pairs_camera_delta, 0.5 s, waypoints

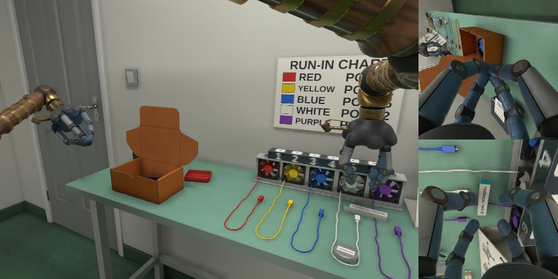R 453 110 752, 6 94 33, 96 -15 25, 57, tips 0 -38 179, 38 0 179, 0 38 179, -38 0 179. L -466 3 967, 72 65 -24, -70 67 -26, 1, tips 0 12 178, 13 2 179, 0 -8 178, -13 2 179. Base. Camera 416, 0 -97 -25

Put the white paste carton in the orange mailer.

R: position x=+0 y=+93 z=+24 rotation rx=-0.6 ry=-0.5 rz=+1.9 grip=+1 thumb thumb_x=+0 thumb_y=+0 thumb_z=+0 index index_x=+0 index_y=+0 index_z=+0 middle middle_x=+0 middle_y=+0 middle_z=+0 ring ring_x=+0 ring_y=+0 ring_z=+0 | L: position x=+0 y=+0 z=+0 rotation rx=+0.0 ry=+0.0 rz=-0.1 grip=-1 thumb thumb_x=+0 thumb_y=-2 thumb_z=-2 index index_x=-5 index_y=+0 index_z=-3 middle middle_x=+1 middle_y=+4 middle_z=-2 ring ring_x=+4 ring_y=+0 ring_z=-2 | base forward=+0 left=+0 turn_left=+0.0
